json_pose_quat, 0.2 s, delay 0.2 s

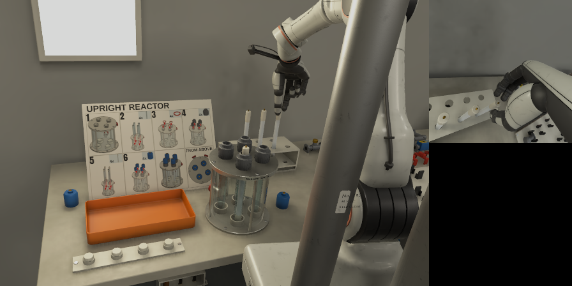R 716 -51 251, 0 0 -100, 86 -50 0, 32, tips 21 40 176, 34 93 177, 9 94 178, -14 57 94, -31 56 84. Base. Camera -405 374 642, 89 -16 -42, -15 -99 7
{"arm": {"position": [0.716, -0.051, 0.251], "rotation": [0.000, 0.867, 0.498, -0.002], "gripper": 0.032, "thumb": [0.021, 0.040, 0.176], "index": [0.034, 0.093, 0.177], "middle": [0.009, 0.094, 0.178], "ring": [-0.014, 0.057, 0.094], "little": [-0.031, 0.056, 0.084]}, "base": [0.000, 0.000, 0.000]}

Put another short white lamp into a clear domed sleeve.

{"arm": {"position": [0.715, -0.051, 0.242], "rotation": [0.001, 0.867, 0.498, -0.001], "thumb": [0.021, 0.041, 0.176], "middle": [0.009, 0.092, 0.178], "ring": [-0.014, 0.057, 0.093], "little": [-0.030, 0.056, 0.084]}}
